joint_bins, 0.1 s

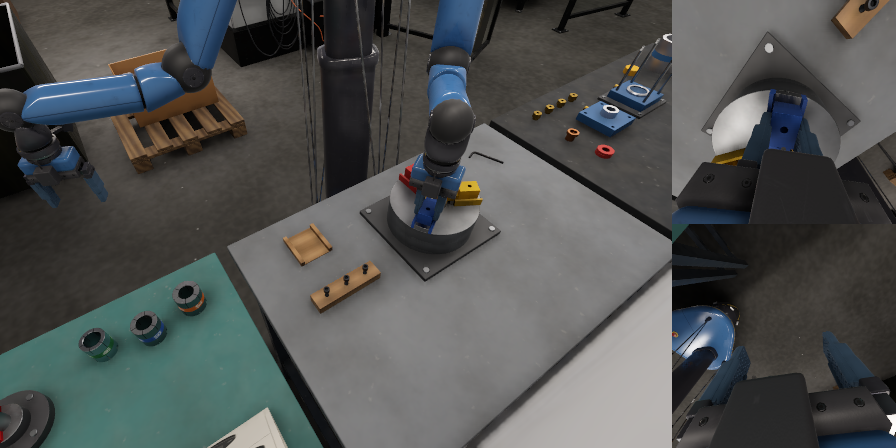R joints 69 26 71 0 -98 -69, 262 -696 122, 0 0 -100, 0 -100 0, 94. L joints -22 5 101 0 -106 -14, 437 73 121, 0 1 -100, -59 -81 -1, 32. Torso joints 845. Base. Camera 939 -213 715, -64 10 -76, 17 99 -1

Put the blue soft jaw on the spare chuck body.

128 128 128 128 128 128 255 128 128 127 128 128 128 124 128 128 128 128
